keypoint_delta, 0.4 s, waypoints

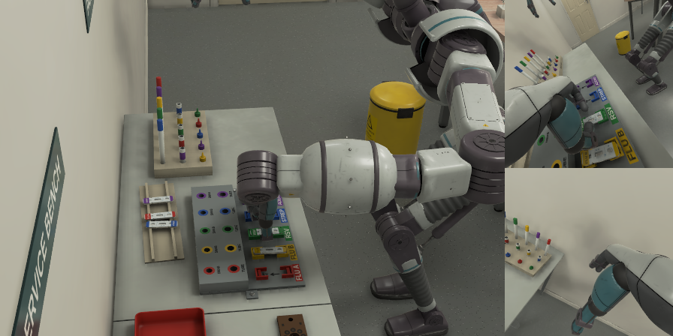R -81 731 1902, 0 100 0, -99 0 -11, 119, tips 21 -14 152, 30 130 154, 6 130 155. L 36 988 1205, 7 100 -1, 18 -2 -98, 14, tips 24 -34 133, 26 -83 135, 9 -54 93. Camera 1014, 1 57 82, 100 -1 0

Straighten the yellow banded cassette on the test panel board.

R500500500t500500500 L513472448486501498486499507t500500500i500500500m500500500
